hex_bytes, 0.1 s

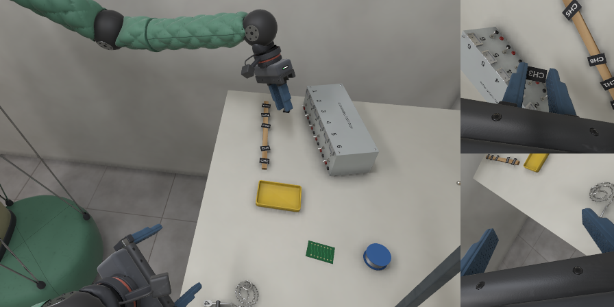R -98 561 257, 43 58 69, 59 40 -70, 110. L 144 607 714, 35 86 -38, -48 51 71, 26. Camera 726, 0 75 67, 100 0 0

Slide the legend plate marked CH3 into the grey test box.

8008007FF80080080000076A7CD84A7D36A795CD00
